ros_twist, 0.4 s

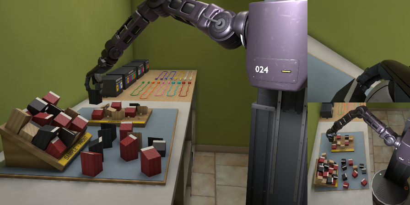R 160 -726 133, 0 -1 -100, 32 -95 1, 34, tips 13 15 104, 19 62 105, 6 62 105, -8 33 50, -18 33 45. Base. Camera 877 276 393, -71 -66 -25, -67 74 -2

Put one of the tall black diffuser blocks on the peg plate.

twist: {linear: {x: -0.013, y: 0.043, z: -0.001}, angular: {x: 0.01, y: 0.00, z: 0.48}}
gripper: {position: 0.019}
thumb: {thumb_x: 0.000, thumb_y: 0.000, thumb_z: 0.000}
index: {index_x: 0.000, index_y: 0.000, index_z: 0.000}
middle: {middle_x: 0.000, middle_y: 0.000, middle_z: 0.000}
ring: {ring_x: 0.000, ring_y: 0.000, ring_z: -0.005}
little: {little_x: -0.001, little_y: 0.003, little_z: -0.004}
cmd_vel: {linear: {x: 0.000, y: 0.000}, angular: {z: 0.000}}
